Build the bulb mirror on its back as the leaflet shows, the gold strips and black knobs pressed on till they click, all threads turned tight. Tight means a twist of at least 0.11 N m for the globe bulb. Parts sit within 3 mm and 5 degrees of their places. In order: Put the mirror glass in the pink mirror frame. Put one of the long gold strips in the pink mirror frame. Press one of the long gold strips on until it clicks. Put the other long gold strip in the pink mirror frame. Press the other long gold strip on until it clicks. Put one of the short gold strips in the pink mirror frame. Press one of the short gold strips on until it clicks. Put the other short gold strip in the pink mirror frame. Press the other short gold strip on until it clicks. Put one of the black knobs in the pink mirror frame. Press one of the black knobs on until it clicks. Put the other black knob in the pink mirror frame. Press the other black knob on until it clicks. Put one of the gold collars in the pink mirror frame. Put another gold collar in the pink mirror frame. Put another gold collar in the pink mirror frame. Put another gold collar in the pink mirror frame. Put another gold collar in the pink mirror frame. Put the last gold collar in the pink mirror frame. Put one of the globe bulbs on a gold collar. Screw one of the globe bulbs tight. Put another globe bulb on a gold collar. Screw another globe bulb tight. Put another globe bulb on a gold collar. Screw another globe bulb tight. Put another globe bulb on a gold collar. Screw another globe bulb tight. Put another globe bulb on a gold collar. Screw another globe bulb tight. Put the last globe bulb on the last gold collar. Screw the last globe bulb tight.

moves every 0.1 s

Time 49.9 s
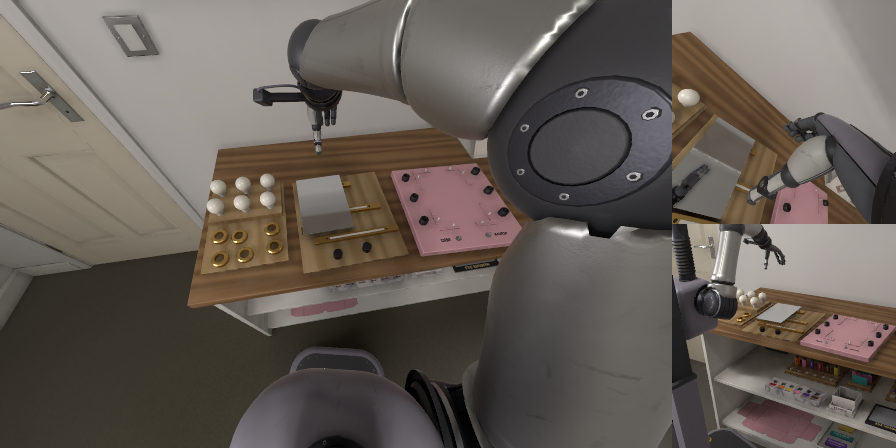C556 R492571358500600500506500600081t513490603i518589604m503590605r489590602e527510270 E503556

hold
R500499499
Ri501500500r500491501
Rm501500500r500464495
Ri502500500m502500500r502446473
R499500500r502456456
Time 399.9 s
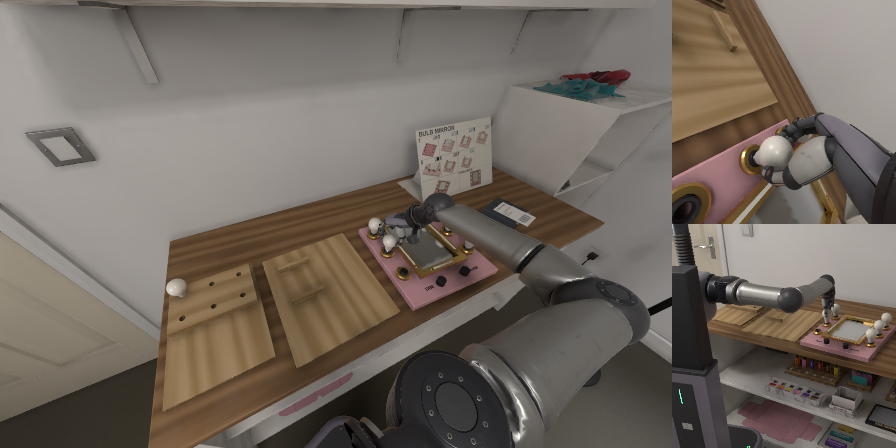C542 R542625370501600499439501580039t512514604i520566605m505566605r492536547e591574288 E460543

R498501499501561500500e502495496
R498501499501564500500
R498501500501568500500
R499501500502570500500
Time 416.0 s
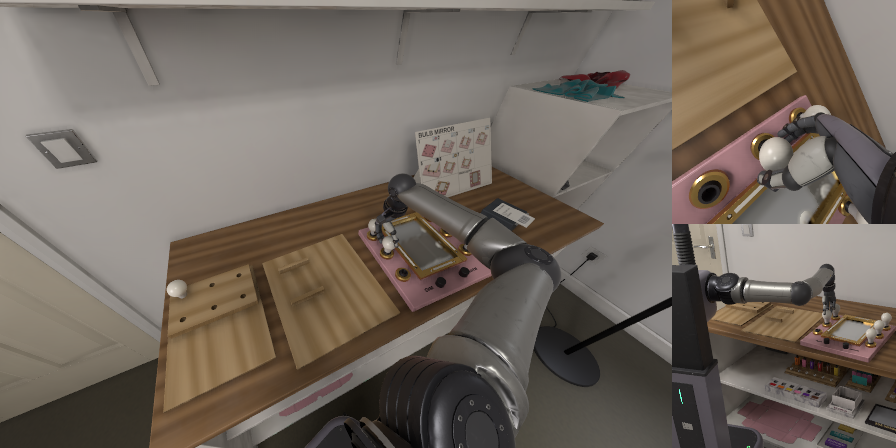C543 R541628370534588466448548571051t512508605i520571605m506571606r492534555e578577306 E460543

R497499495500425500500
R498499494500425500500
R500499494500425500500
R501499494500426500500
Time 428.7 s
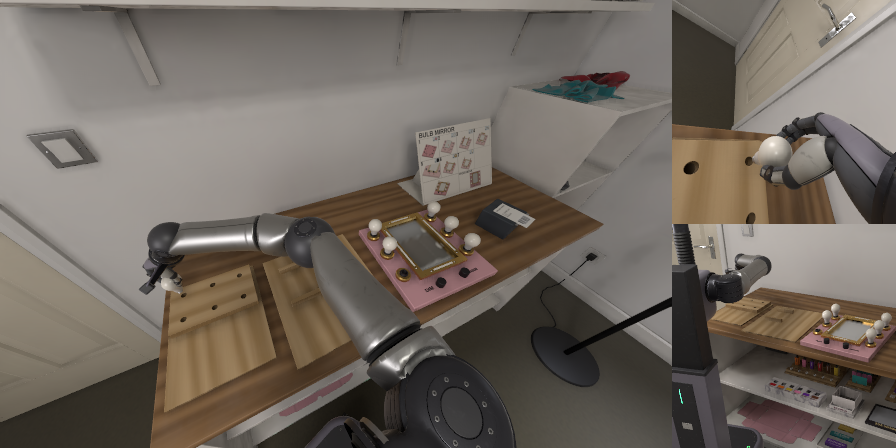C542 R392624333500600500405500531039t513514604i520566605m505566605r492535547e489572318 E460543

hold
hold
R515498500500497500500
R532497502500494500500e534500519
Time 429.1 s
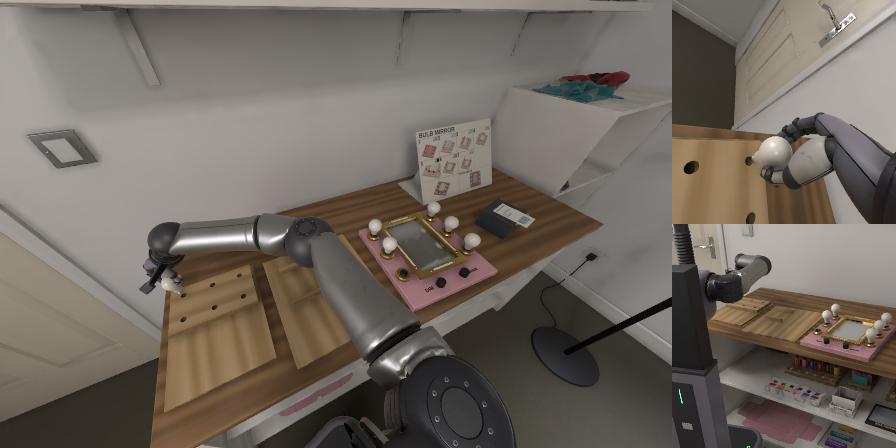C542 R393624333500600500405500530039t512514604i520566605m505566605r492536547e490571319 E460543

R551496505500491500500
R563497506500489500500
R569496507500488500500
R572497506500488500500
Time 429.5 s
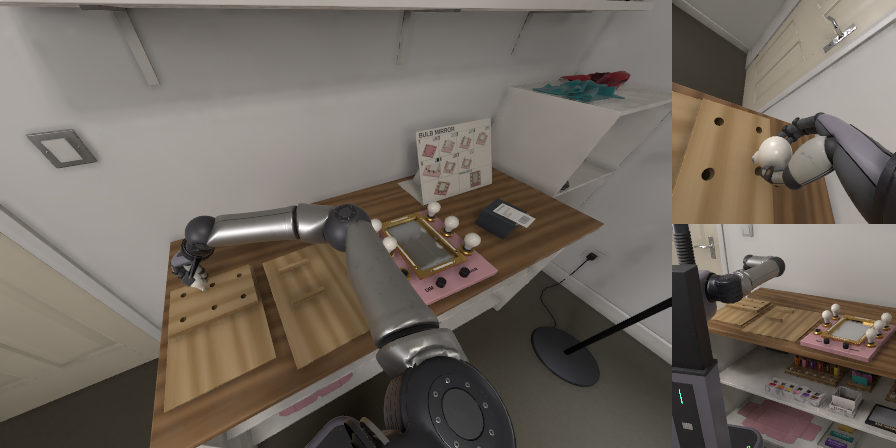C543 R411624335500600500402500520039t512514604i520566605m505566605r492536547e508570326 E460543

R573497506500487500500e574501510
R573497506500487500500e573504504
R573497506500487500500e572506498
R573496506500487499500e569506493
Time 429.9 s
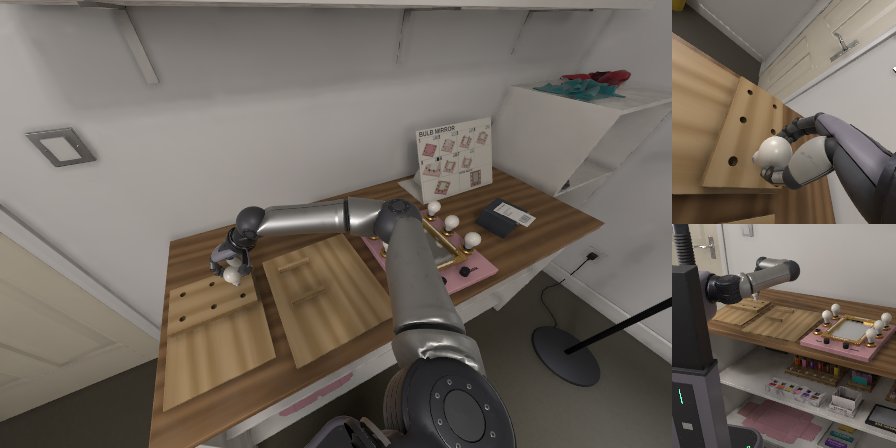C543 R434622337499600501400499506039t512514604i520566605m505566605r492536547e532570329 E460543

R573497506500487499500e566507488
R573497506500487499500
R573498506500487499500
R573497506500487500500
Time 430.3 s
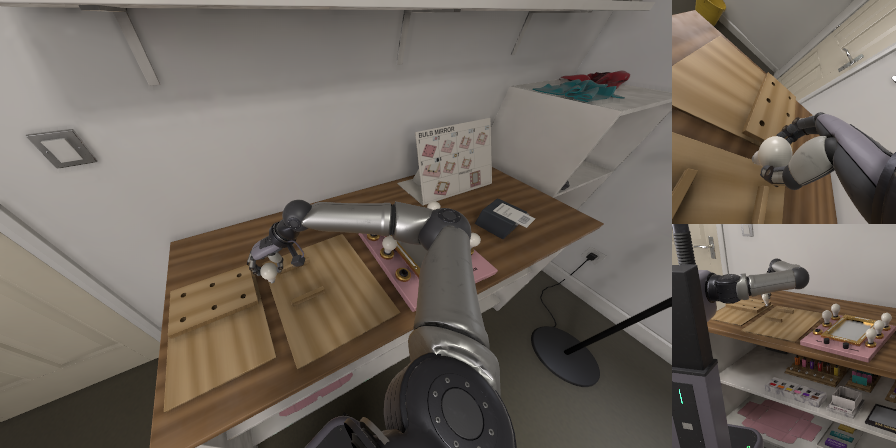C543 R458622340499600501400499492039t512514604i520566605m505566605r492536547e553573324 E460543

R573497506499487500500
R573497506499487500500
R572497507500486500500
R572497507500486499500t502516497i500492499r500501500
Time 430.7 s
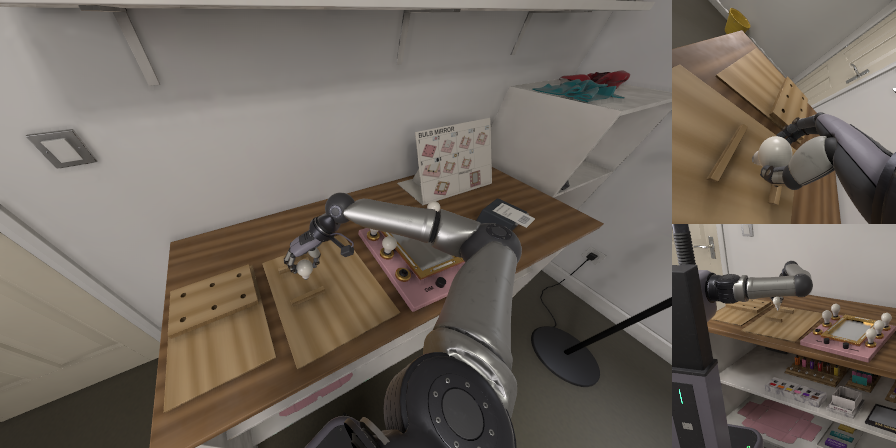C543 R482621342499600500403499477039t512514604i520566605m505566605r492536547e569574315 E460543

R572497507500487499500
R573497507500487499500
R573497507500487500500
R573497507500487500500
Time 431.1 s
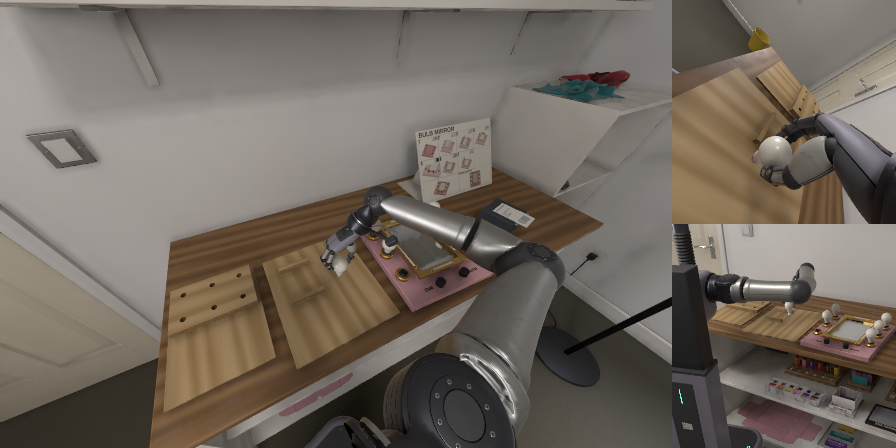C542 R505621344499600501407499463039t513514604i521566605m505566605r492537547e580575305 E460543

R572497507500487500500
R572498507500487499500
R572498507499487499500e511499484
R571498507499487499500
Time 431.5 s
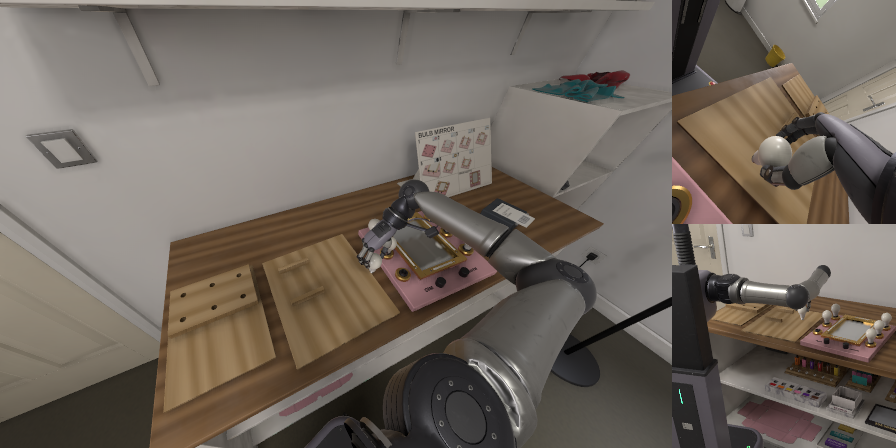C542 R529620347499600501413499450039t513514604i521566605m505566605r492537547e585577297 E460543

R564498506500488500500
R555500505500490500500
R539504504500493499500
R524507503500496499500
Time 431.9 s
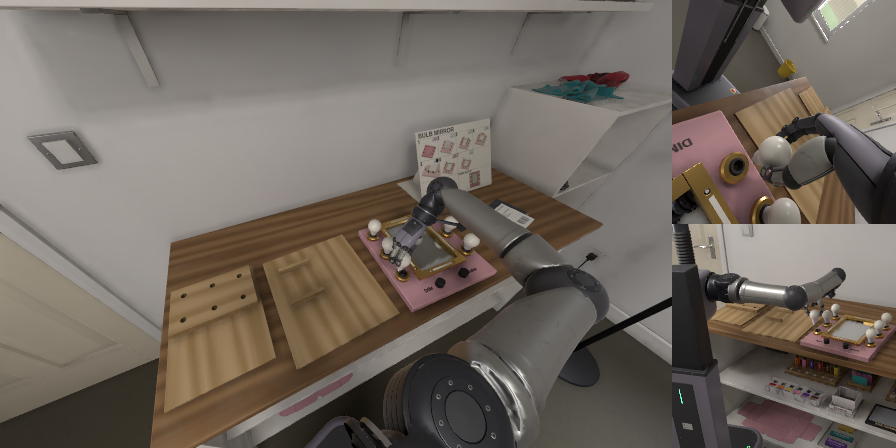C542 R548621348498600500420499440039t513514604i521566605m505566605r492537547e587577295 E460543

R511508501
R504507500
hold
hold
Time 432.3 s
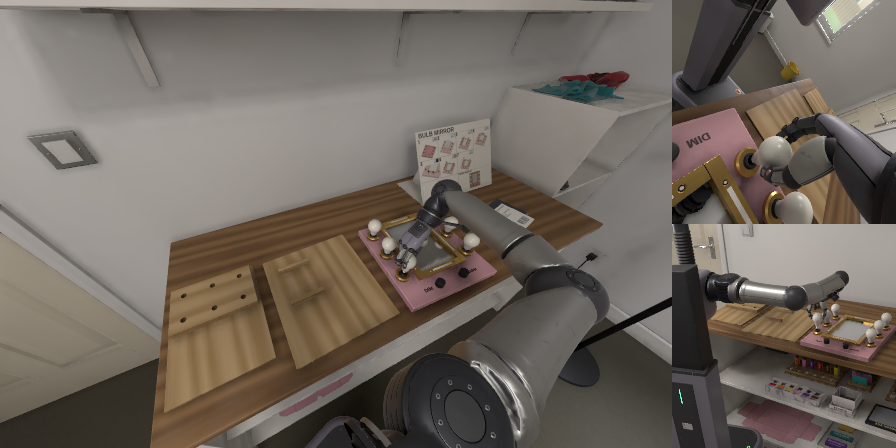C542 R551623349499600500421499439039t513514604i521566605m505566605r492537547e587577295 E460543

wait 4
R498499500
hold
hold
hold
R499501500
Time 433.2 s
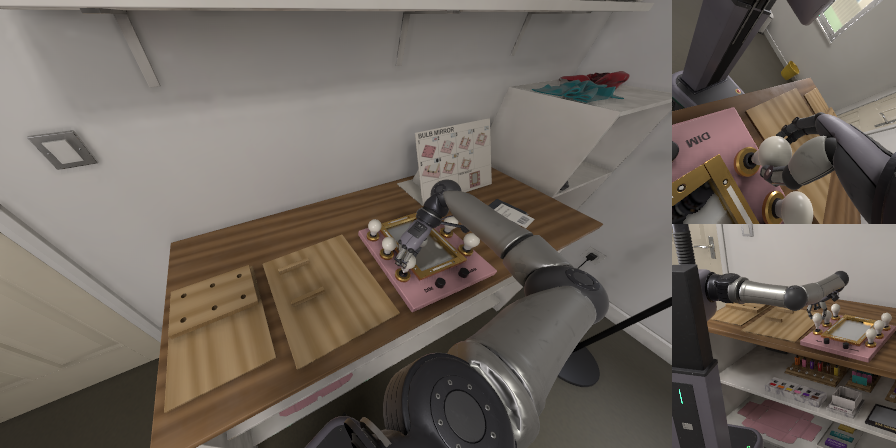C542 R551624349499600500421499439039t513514604i521566605m505566605r492537547e587577295 E460543

R499502500501500501500
R499505500
R500506499
R500507499
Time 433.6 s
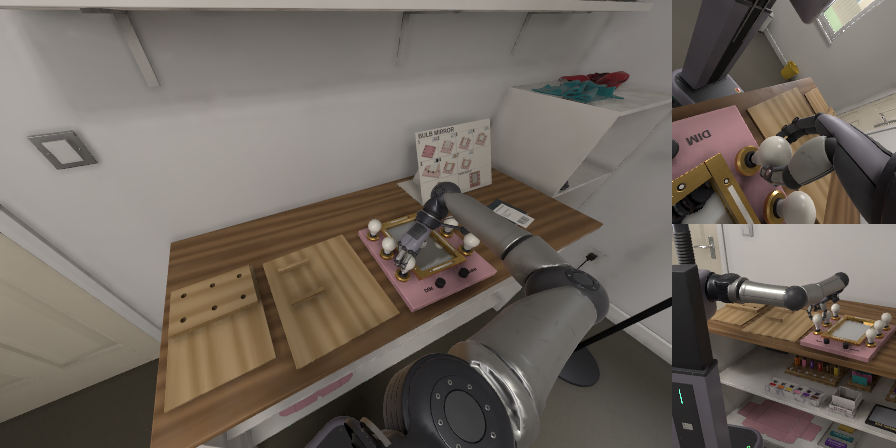C542 R551625349498600501421499439039t513514604i521566605m505566605r492537547e587577295 E460543

R499507499500503500500
R499505499500521500500
R499503499500543500500
R499501499500559500500e521499455
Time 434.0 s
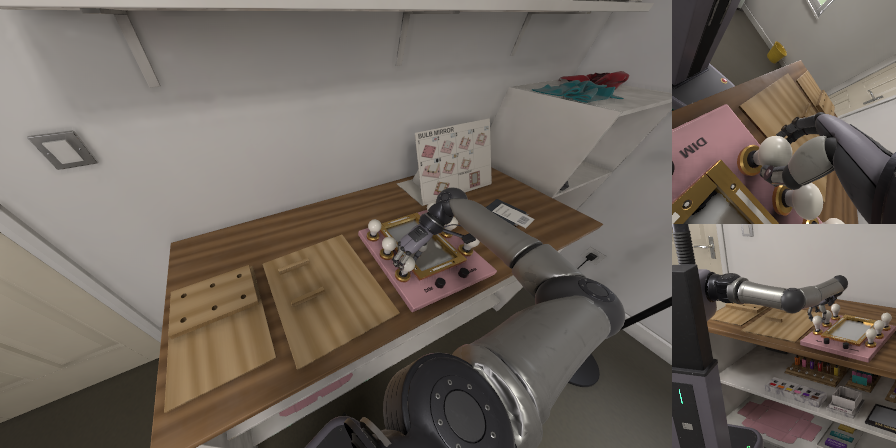C542 R551627349499600502407499462039t513514604i521565605m505566605r492537547e589578291 E460543

R499501499500567500500
R499501499500570500500
R499501499500570500500
R499501499501567501500
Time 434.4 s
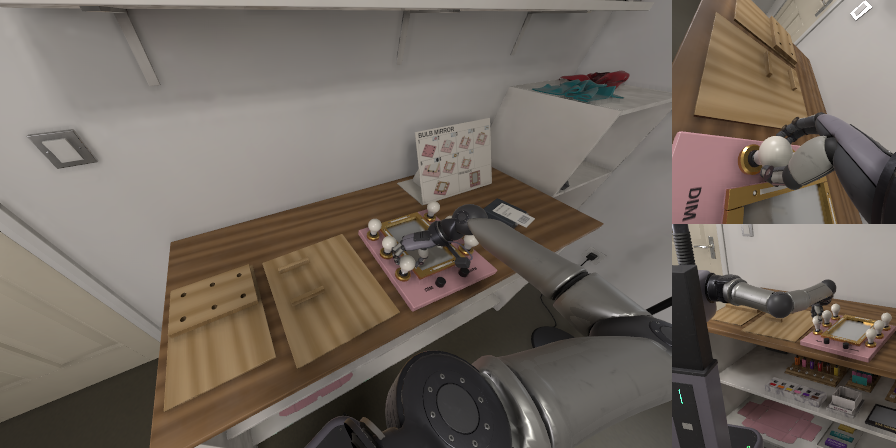C542 R551626349501600502407501538039t513514604i521566605m505566605r492537547e595575274 E460543

R499501499501564501500e504472465
R499501499501560501500
R498501499501556501500e498472487
R498502499501553501500t503515497i498491499m500491497
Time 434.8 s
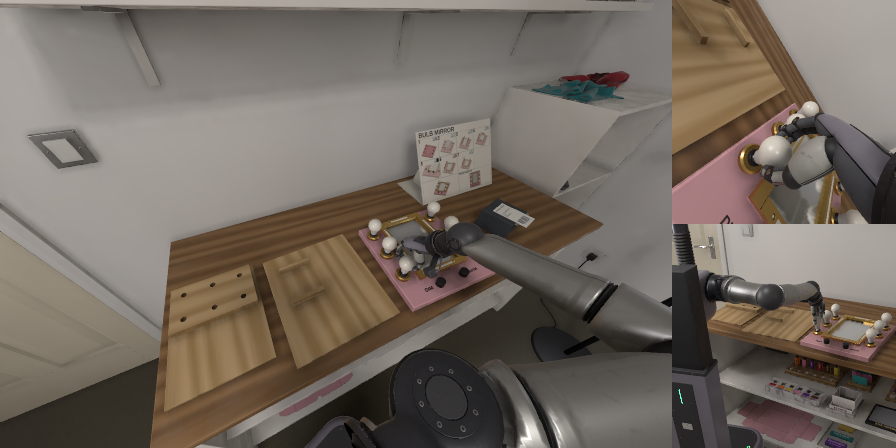C542 R551626349503600501451500587039t513515604i521566605m505566605r492537547e596565265 E460543

R497502499500555501500
R498501500501558500500
R498501500501562500500
R498501501502566499500
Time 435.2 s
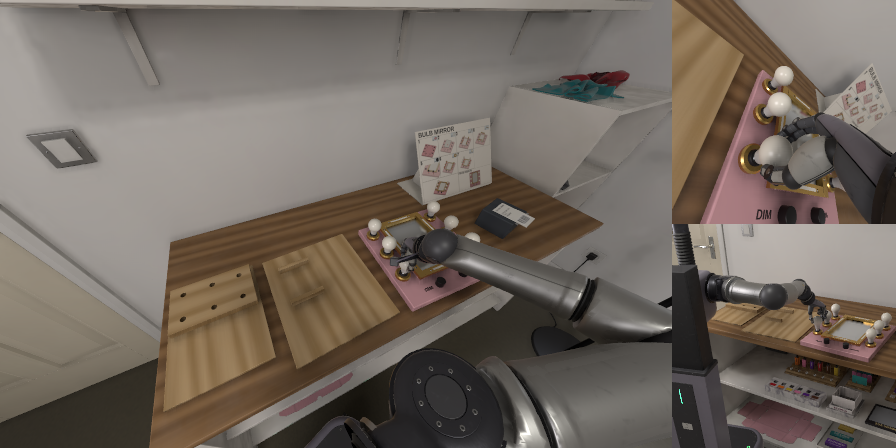C542 R550626349502600499513501599039t514515604i520566605m505566604r492537547e595565268 E460543

R498501501502569499500
R498501501501571499500
R498500501501566499500
R498500500501557498500
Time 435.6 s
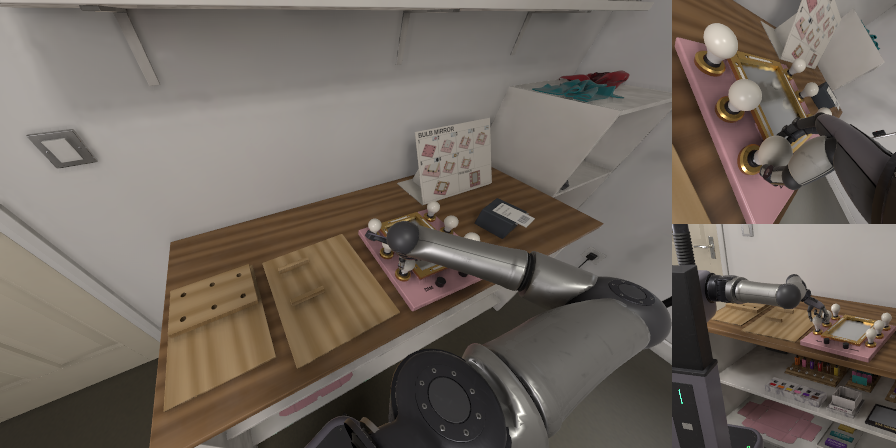C542 R550626349501600498577500563039t514514604i520566605m505566604r492537547e591571286 E460543

R498500500500541498500t501516498m500492499
R498500500500524499500
R498500500500511499500
hold
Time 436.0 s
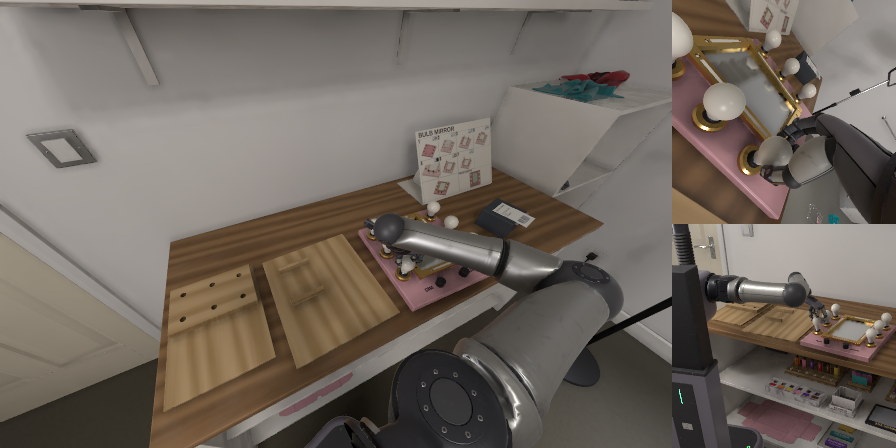C542 R550626349502600498592499540039t513514604i520566605m505566605r492537547e587573294 E460543

hold
hold
R499501500500501500500t501511498i499494499m500494498
R499501500500502500500t500503500i500498500m500498500
Rt500499500i500501500m500501500
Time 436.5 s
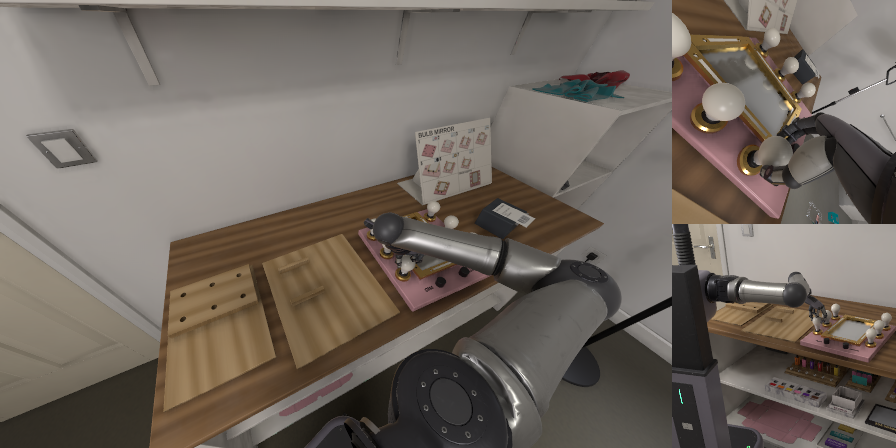C542 R550626349502600498592499539040t513514604i520566605m505566605r492537547e587573295 E460543

R499501500499499500500t500498500i500502500m500502500
R499501500498479502500t500497500i500503500m500503500
R500500500496457505500t500496500i500504500m500504500
R500499500494440506500i500503500e521489452
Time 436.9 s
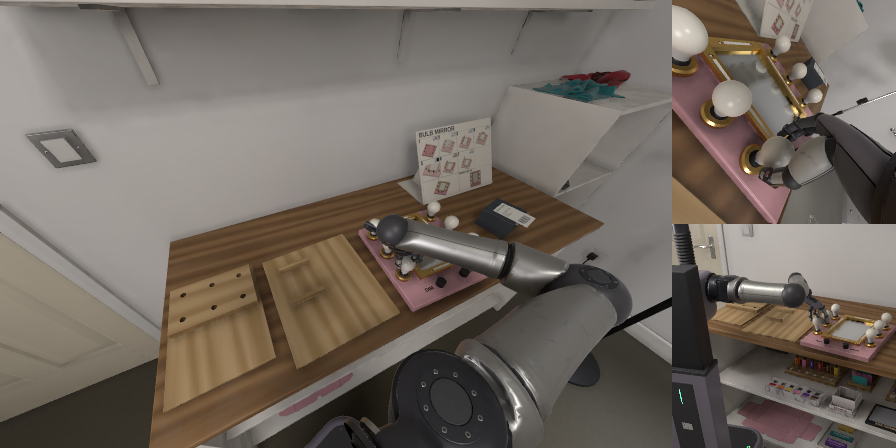C543 R550627349500600496584503554046t513511605i520570605m505570605r492537547e589572290 E460543

R500498499492432506500t500497500i500501500m500501500r500499504
R499498500491429504500r500497505
R499499501491428503500r500498505
R499498502491427501500r500499505
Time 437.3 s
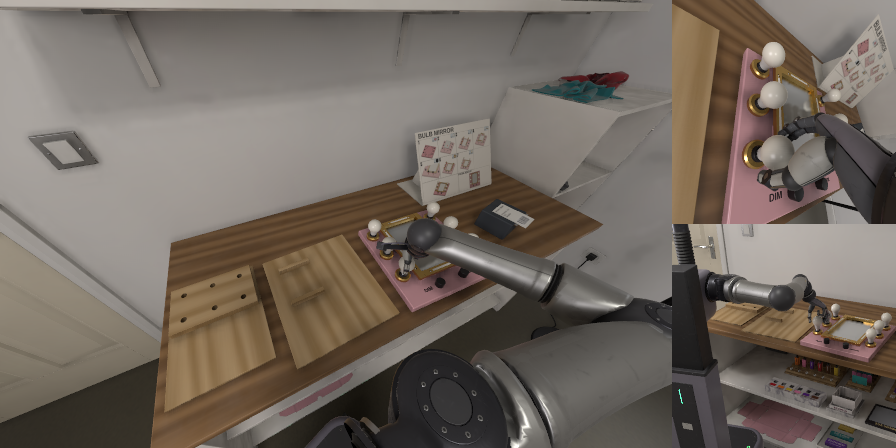C542 R550628348501599484522515596050t513508605i520571605m505571605r492534551e594570276 E460543

R498498502491428499500
R497498502492428497500r500500503
R496499501493427495500
R496499500494427494500
